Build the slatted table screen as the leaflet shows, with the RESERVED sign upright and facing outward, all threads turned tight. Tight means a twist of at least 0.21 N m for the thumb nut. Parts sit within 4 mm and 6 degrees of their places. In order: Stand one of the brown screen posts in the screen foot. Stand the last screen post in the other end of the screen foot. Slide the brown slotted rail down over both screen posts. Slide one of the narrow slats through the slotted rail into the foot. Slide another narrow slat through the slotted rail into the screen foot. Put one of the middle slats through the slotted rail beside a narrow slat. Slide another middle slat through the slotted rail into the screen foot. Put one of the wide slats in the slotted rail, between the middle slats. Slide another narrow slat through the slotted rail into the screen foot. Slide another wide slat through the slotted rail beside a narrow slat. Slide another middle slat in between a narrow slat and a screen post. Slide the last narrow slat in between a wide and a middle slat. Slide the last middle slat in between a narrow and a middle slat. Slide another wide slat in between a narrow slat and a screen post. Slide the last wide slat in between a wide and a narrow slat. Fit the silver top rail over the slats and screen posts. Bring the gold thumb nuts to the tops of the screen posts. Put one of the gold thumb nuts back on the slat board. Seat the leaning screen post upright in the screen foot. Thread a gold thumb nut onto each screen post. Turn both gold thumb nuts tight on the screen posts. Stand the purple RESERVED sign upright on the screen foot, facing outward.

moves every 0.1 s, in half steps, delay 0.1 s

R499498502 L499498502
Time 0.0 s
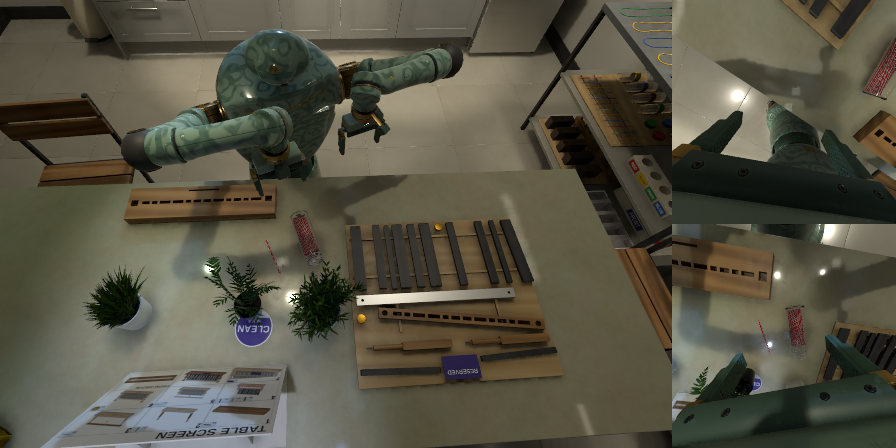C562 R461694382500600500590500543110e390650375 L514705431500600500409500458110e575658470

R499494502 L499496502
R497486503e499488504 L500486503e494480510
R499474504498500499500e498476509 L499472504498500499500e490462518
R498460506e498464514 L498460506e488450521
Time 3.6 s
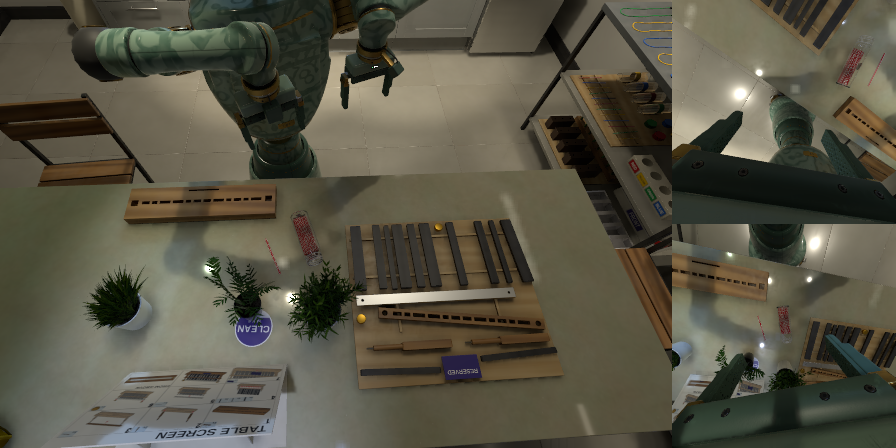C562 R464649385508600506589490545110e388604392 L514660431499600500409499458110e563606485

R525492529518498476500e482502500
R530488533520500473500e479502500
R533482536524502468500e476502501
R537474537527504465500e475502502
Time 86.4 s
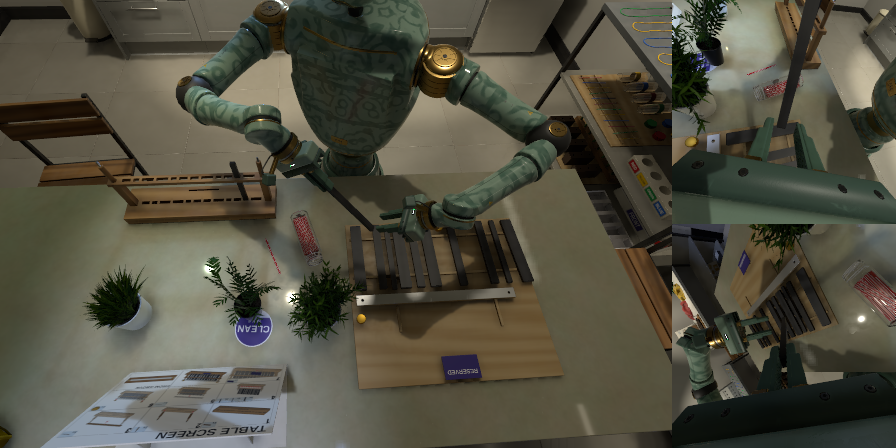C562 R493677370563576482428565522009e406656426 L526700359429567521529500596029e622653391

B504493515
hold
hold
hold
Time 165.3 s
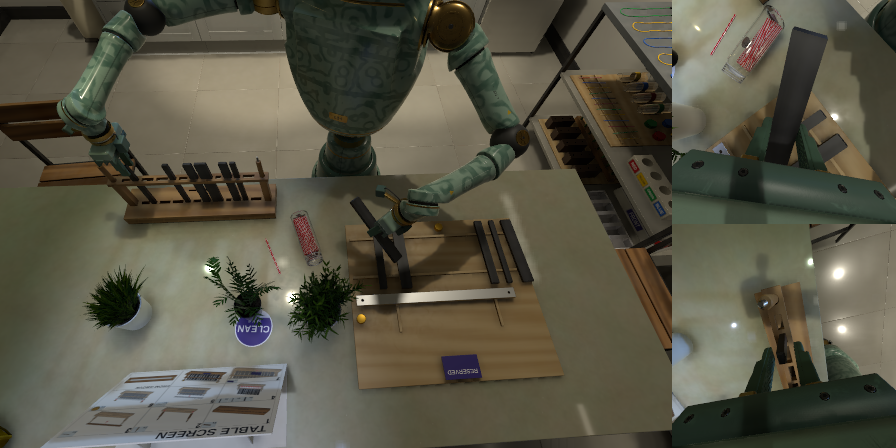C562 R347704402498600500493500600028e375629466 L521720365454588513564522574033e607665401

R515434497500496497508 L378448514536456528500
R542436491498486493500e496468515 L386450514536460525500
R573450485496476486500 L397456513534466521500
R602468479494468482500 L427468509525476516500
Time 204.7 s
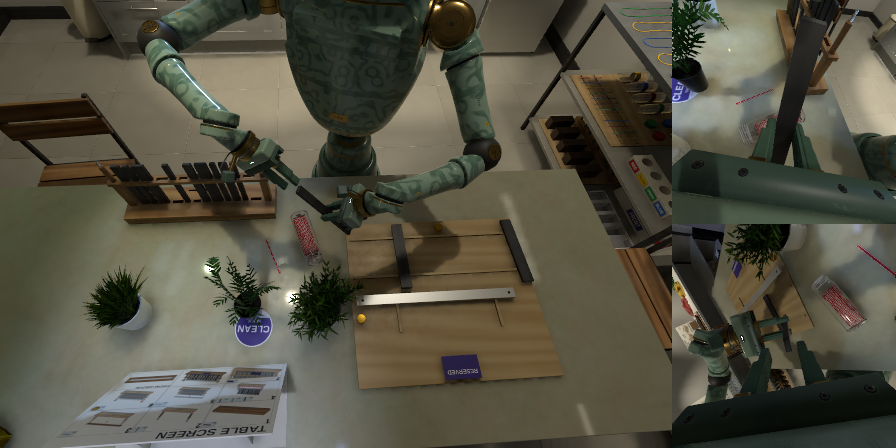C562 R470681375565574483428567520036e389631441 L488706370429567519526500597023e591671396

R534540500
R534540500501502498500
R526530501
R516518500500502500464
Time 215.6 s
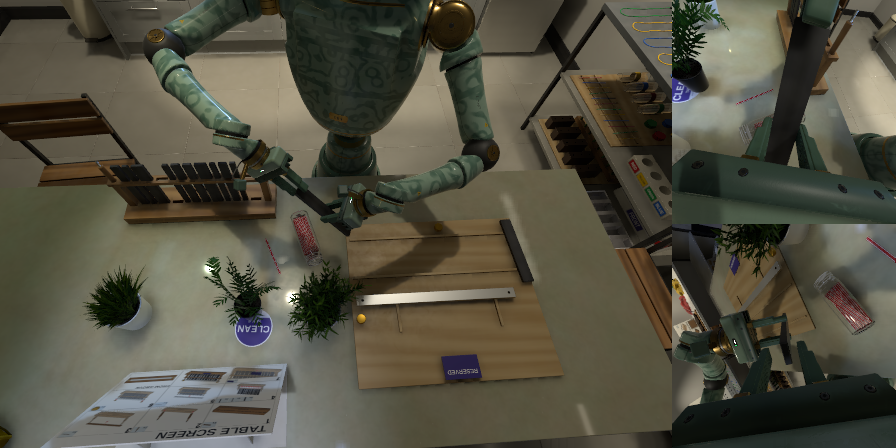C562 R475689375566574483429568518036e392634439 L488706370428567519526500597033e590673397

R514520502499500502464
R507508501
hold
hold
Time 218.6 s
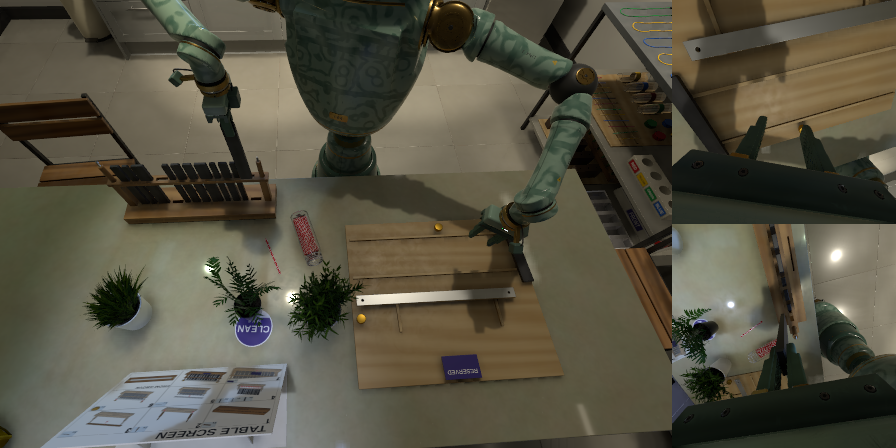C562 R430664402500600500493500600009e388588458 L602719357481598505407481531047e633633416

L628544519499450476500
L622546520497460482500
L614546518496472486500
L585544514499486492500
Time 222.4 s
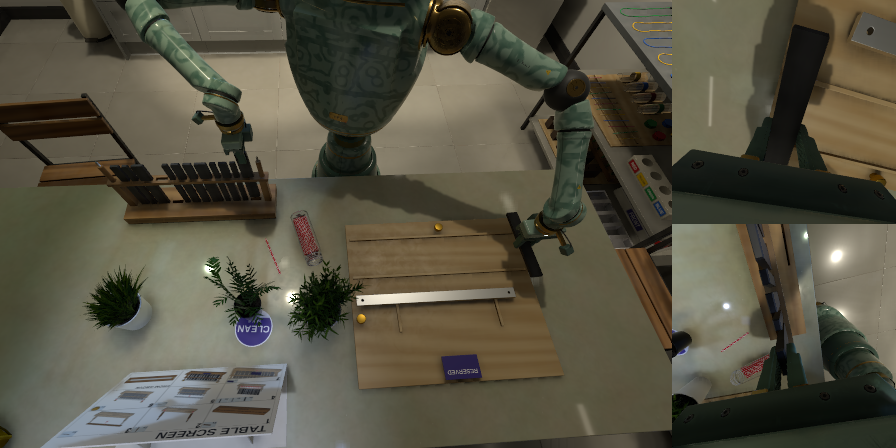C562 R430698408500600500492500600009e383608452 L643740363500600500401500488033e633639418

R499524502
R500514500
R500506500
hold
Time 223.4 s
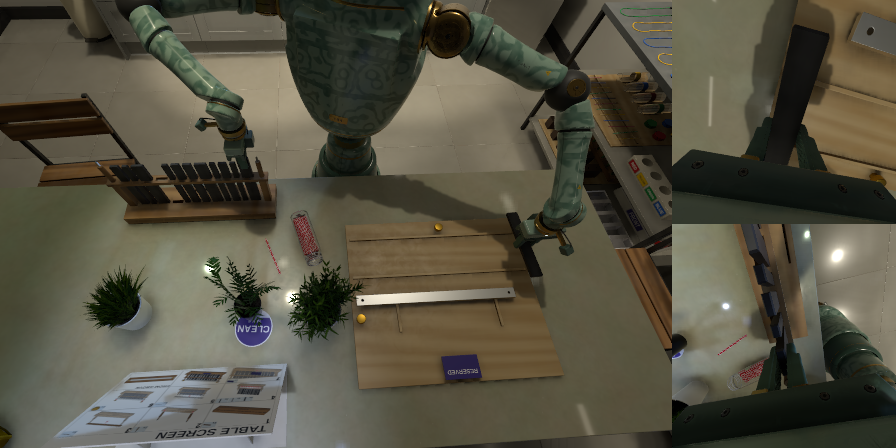C562 R430703408500600500492500600009e382614451 L642740363500600500401500489033e633639418

R499516502 L424482504501528511500
R500522503500500500519 L394478505503538518500
R500518500 L377476506503544521500
R500510500 L370472505500546521500
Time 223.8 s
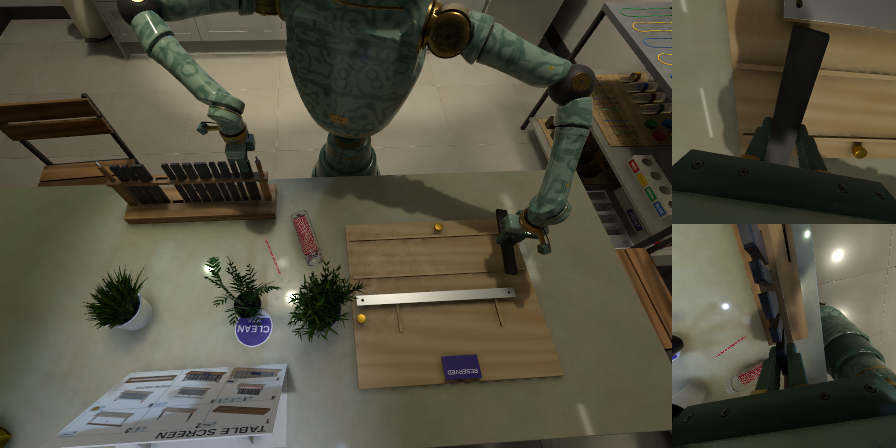C562 R430707408500600500492500600026e383616451 L624737364491600502401491511033e634635418

R500500500 L367470505499546523500
R499488502 L366472507498546524500
R502464501 L366472507495548525500
R504442498498498499500 L366472507494548526500
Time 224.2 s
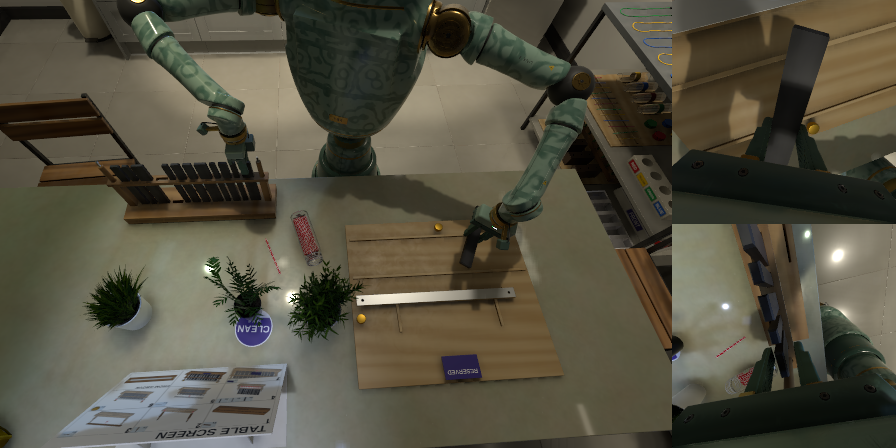C562 R430706408500600500492500600028e383616451 L596730365477597506414476544033e633636417

R515430489496486492500 L367472505492546525500
R529430475494470485508 L364472506491544526500
R550444456488452474500 L367472505489542525500
R565458442482436466500 L368470504486542525500
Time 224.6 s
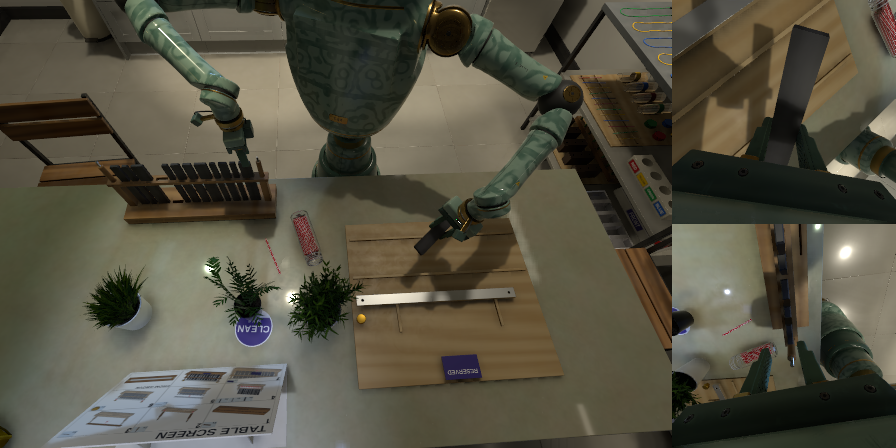C562 R434691404508600497477505597036e382611454 L568724367462592510439467572033e630643414

R571464434473428464500 L368470504485542527500
R574464431466428463500 L367472505482542527500
R574464434460432464500e507546480 L370470505482540527500e452546464
R574464434456434465500e512550476 L369470507480540527500
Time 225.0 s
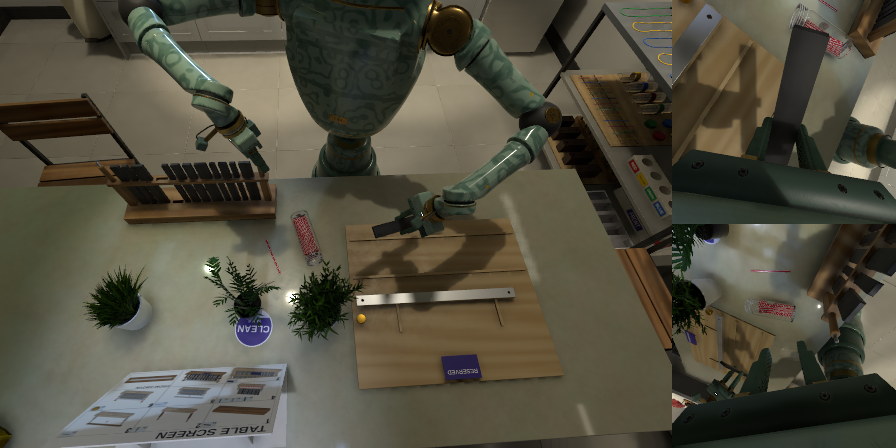C562 R450684390537592490437533571036e382618451 L540718368449585514471468590033e622653408

R573470436452440470500e516556475 L369470507478538529500
R569480443455450473500e520556473 L370470505478536529500
R555496460467466480500 L370468505477536527500
R539508475481482489500 L371468504474534528500
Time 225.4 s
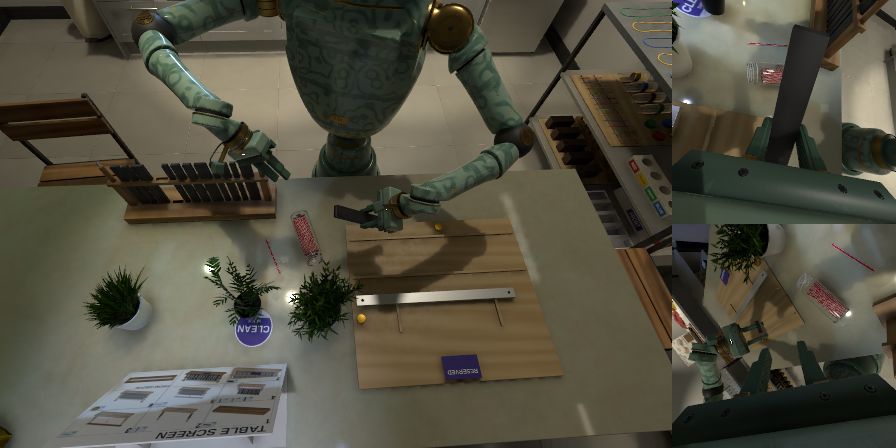C562 R465678377561577484427563527036e386628445 L512712369437576517504481598033e609664400

R520508488491494495500 L388474505477528525500
L412480504480522520500
R502502501 L446486504488514514500
L476494501
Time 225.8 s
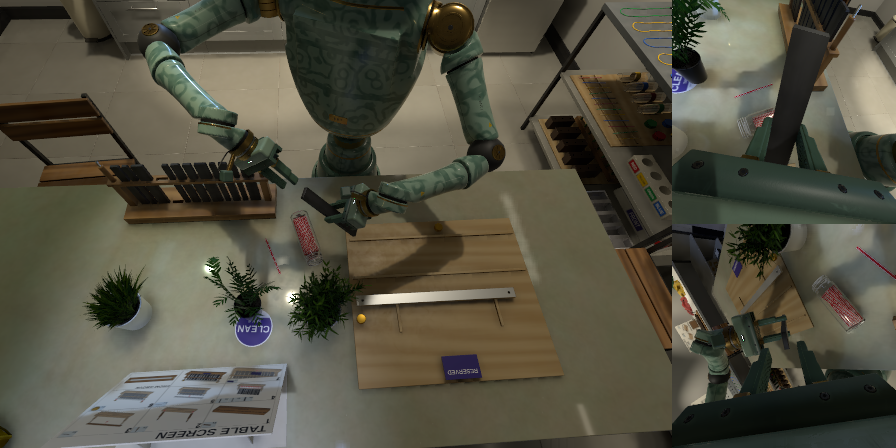C562 R468680375565574483428567519036e389633442 L489706370429568520525498597033e593671395

R502500501 L496498499499500502500
L500500500
L502500501
hold
hold
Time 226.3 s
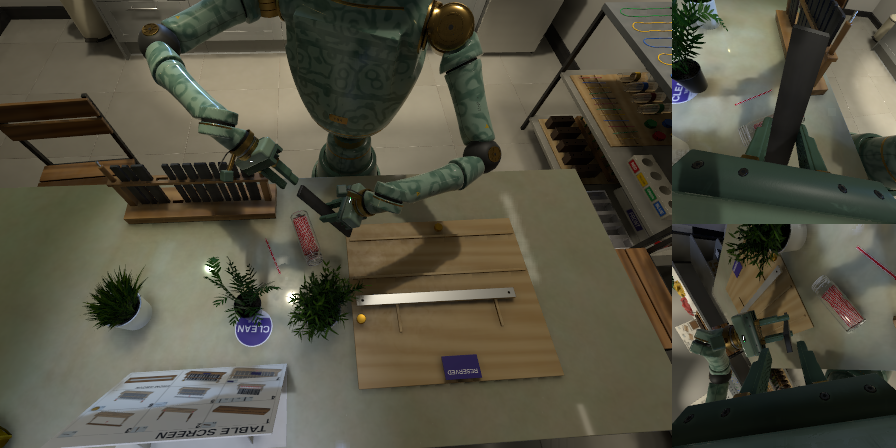C562 R469680375565574483428567519036e389633442 L488706370429567519526500596033e591672395

R504504501
R510512501
R521526500503502500500
R530538499503504500500
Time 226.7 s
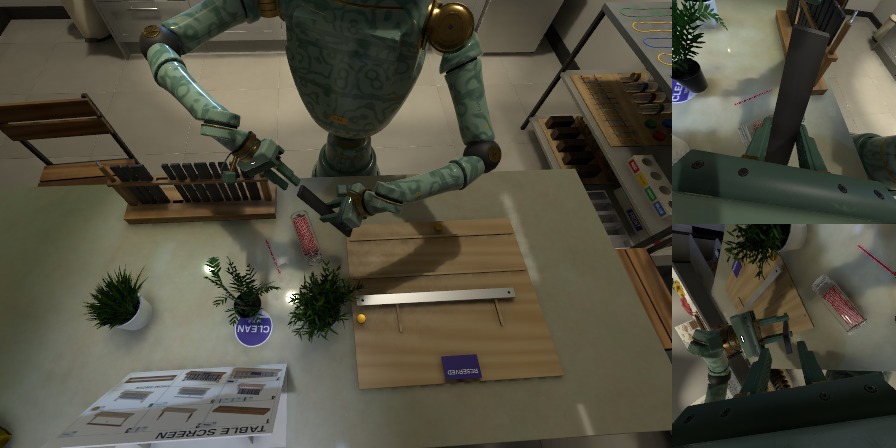C562 R470682375565574483428567519036e389634441 L488706370429567519526500597033e591672395

R534542500503504500500
R533538499
R524530499500502500500
R513518500500502500464
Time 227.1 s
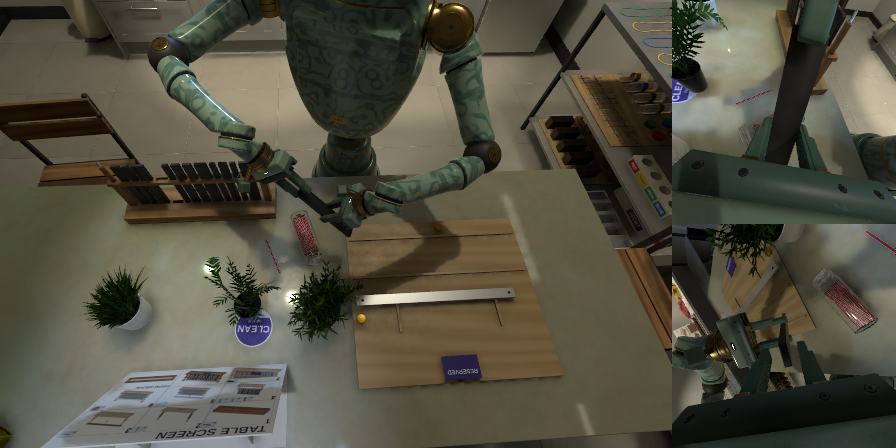C562 R477690375565574483429567522036e393638438 L488706370429567519526500597033e591672395

R507508501
hold
hold
L499498502499500502514
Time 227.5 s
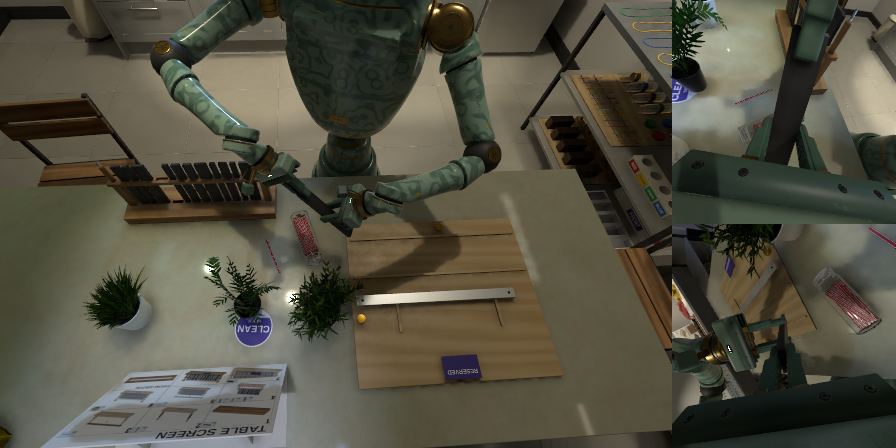C562 R478692375565574483429567523009e394639437 L488706370429567520526500596033e591672395

hold
hold
hold
L503498500
R498496499502502501500 L510490498
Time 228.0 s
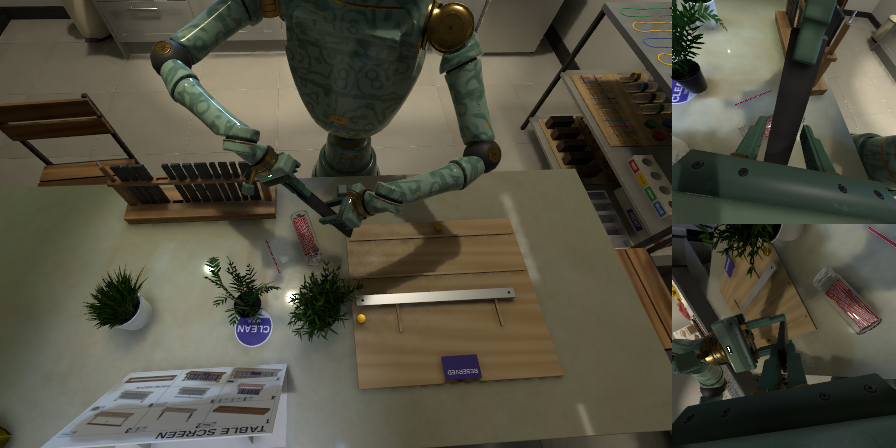C562 R478692375564574483429567523009e394640437 L488706370428567520526500596047e591672395

R494488495505504504500 L522482495
R484466484511510509500e506454484 L546470492501498496500
R473440470518518516500 L572460493502496494494
R462418455526526525500 L599460497505494488500
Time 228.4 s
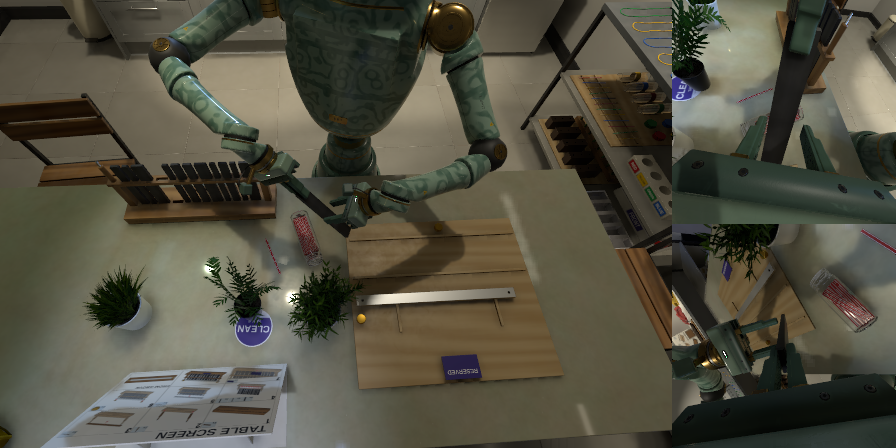C562 R476689373561577483428563528009e395635436 L493703369429568519526500597047e595670395

R453404447529532530500 L618468503506492484500
R450396445528534532500 L625472507506490481500
R446394446525536532500 L631472509507488480500
R440398460524538533500e568404482 L631474509507488480500
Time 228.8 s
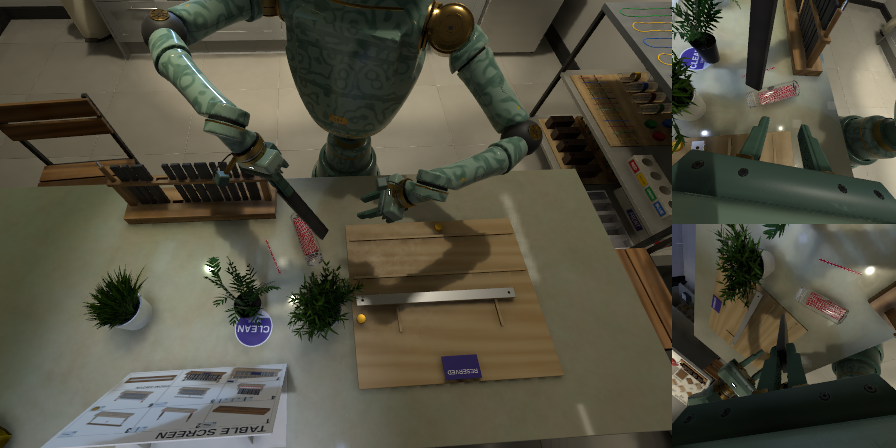C562 R467670362541591489427540555009e403615428 L517695369435574517519495598041e613657400

R428398473521540534500e561420486 L633472507507488480500
R419402494517540535500e542440496 L634472509507488480500
R414414511514538533500e523456504 L631474509507486480500
R427432515511530527500 L633474507505486478500
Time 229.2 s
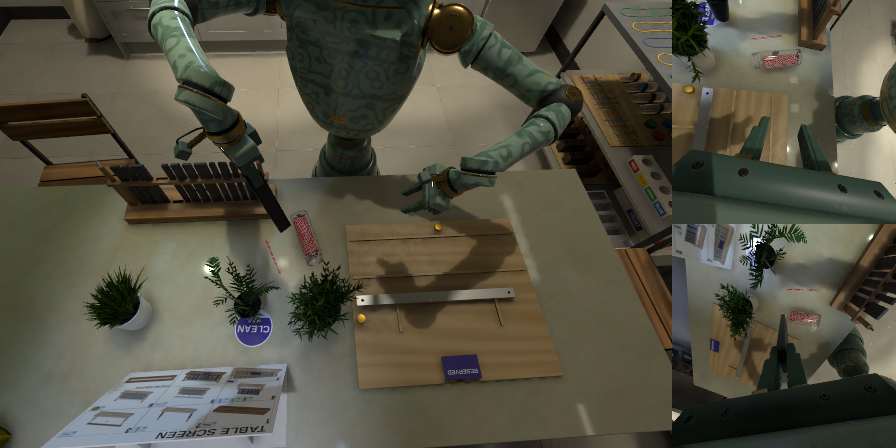C562 R452649356516599496439513578009e415599425 L544690370445582514508489599041e629639410

R450456513507520519500 L631478509505488478500
R474478506504510511500e506494500 L631494506504486480500
Re500508494 L625518507504486480500
L620542507504486480500
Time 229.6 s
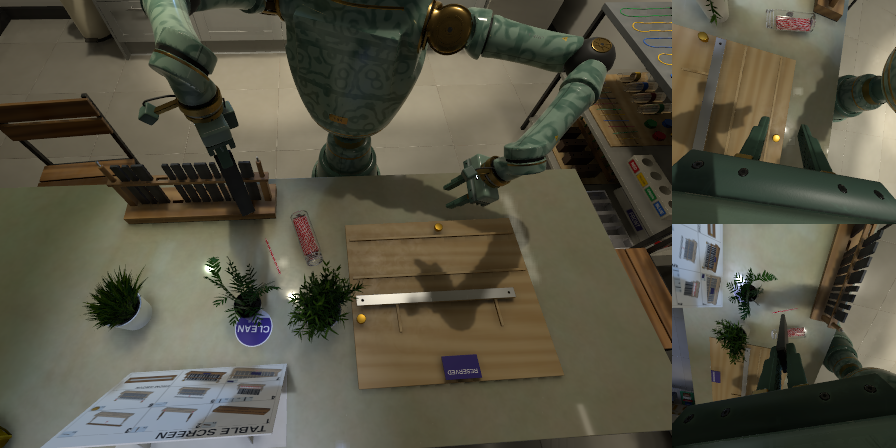C562 R441639358500600499452501588009e417594427 L572686371456589511496485599041e636619423

L615560506501486480500
L615570506501484480500
R502498501 L614572508501484480500
L614574508500484479500
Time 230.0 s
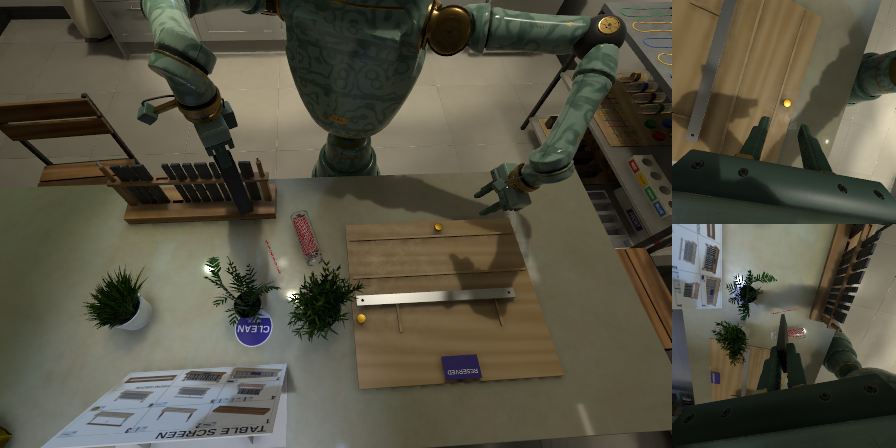C562 R440639358500600500452500588009e417594426 L596698372468594509483485597041e637612427

L613572506498484480500
L613572506498484480500
L613572506498484480500
L613572506497484479500
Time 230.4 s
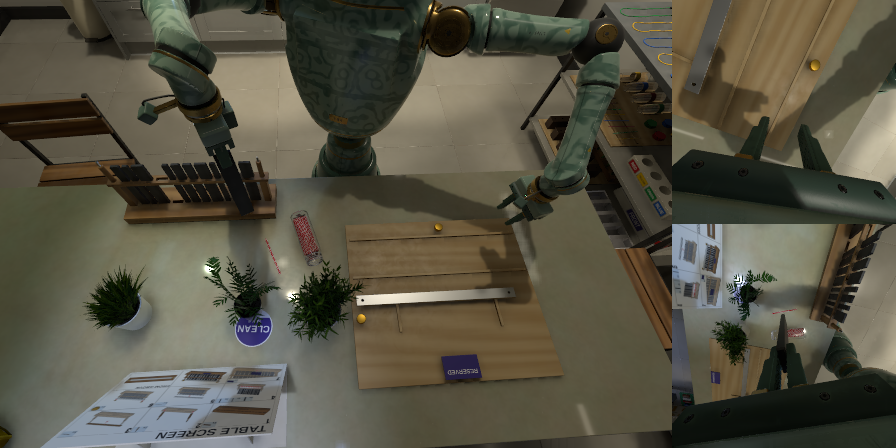C562 R441639358500600500452500588009e417594426 L621714373480598505469488594041e637615426

L613574506496484481500
L607570507496484481500
L600564506497486482500
L578550503496490486500
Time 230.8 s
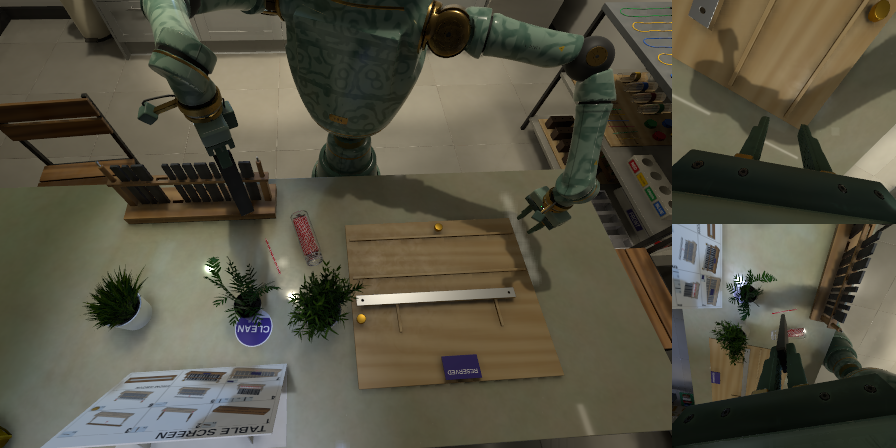C562 R441639358500600500452500588009e417594426 L644730374492600502457495590041e637623423

L550532503498492490500
L523514501
L506504500
L500502500498500499500
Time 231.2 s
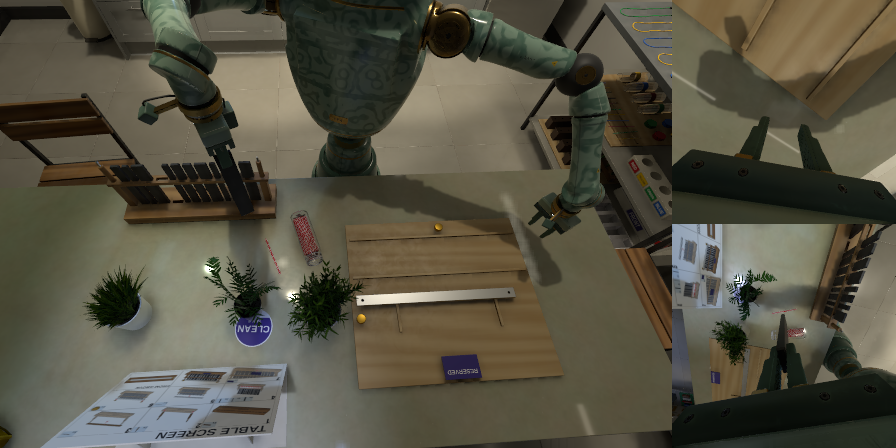C562 R441639358500600500452500588009e417594426 L656737375499600501452499588041e636631421

hold
hold
B500499499
L497498500 B502495489
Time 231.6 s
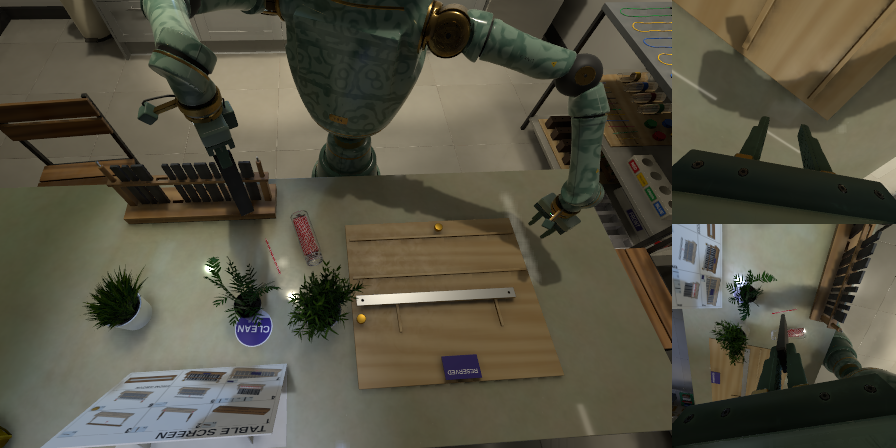C562 R441639358500600500452500588009e417594426 L656738375500600500452500588041e636631421

B504487472
B506479455
B507475446
B507474444
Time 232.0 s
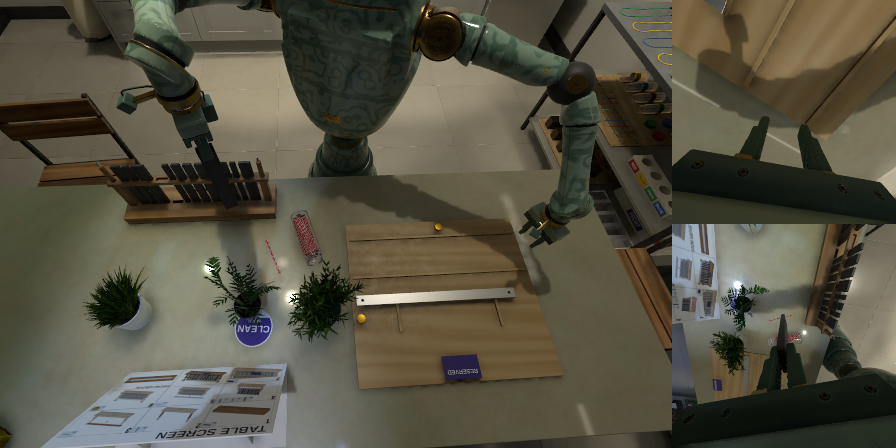C562 R427639364499600500458500591009e408594434 L643738364499600500458500591041e625630412

B506477451
B505485466
B503493483
B505495485
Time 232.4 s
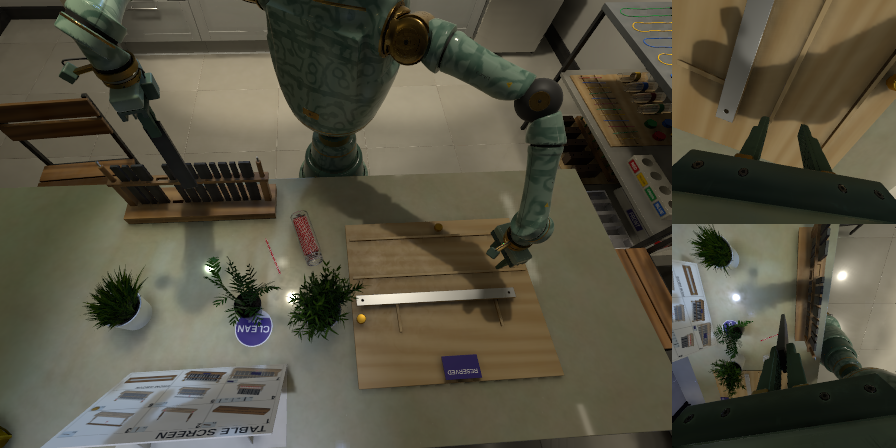C562 R400639378500600499471501596009e392594449 L614737348500600500471500596041e605631398

B511491473
B517486457
B520483447
B521483446
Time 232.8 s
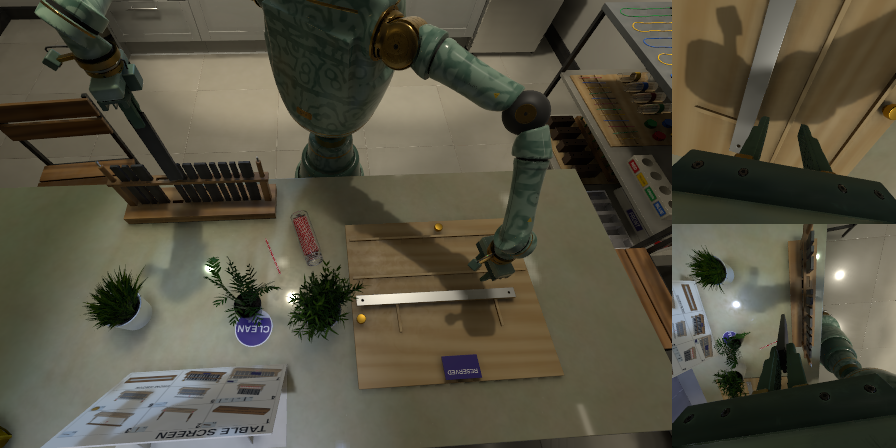C562 R388639384499600500479500598009e384594456 L599738337499600500479500598041e592630387

B518485453
B513490467
L504500501 B506496485
hold
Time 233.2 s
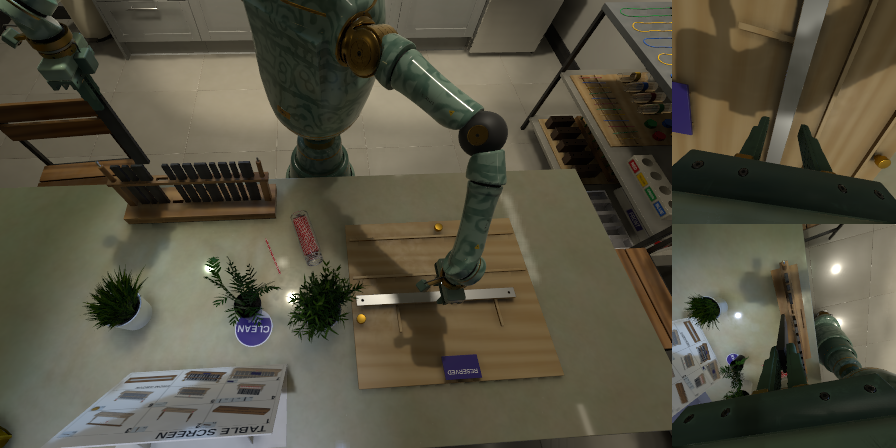C562 R365639396500600500493500600009e372594468 L568737322500600500492500600041e569631373

hold
hold
hold
hold
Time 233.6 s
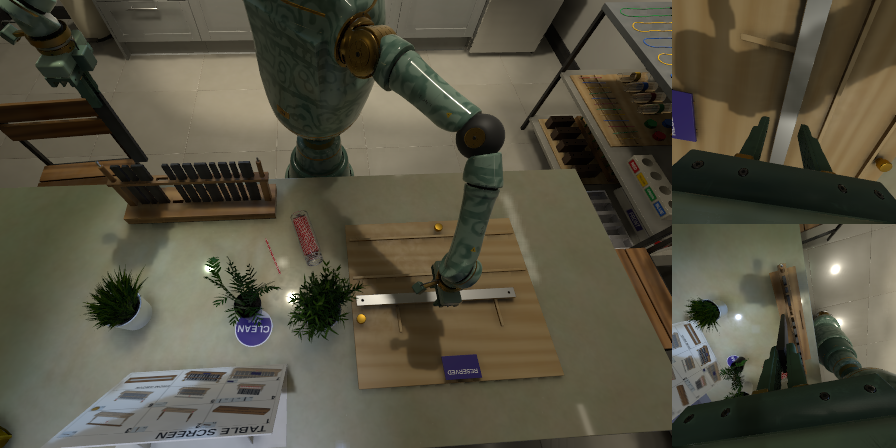C562 R365639397500600500493500600009e372594469 L567738321500600500493500600041e568631372

hold
hold
R501516496 L499510504
R501536490 L498522506
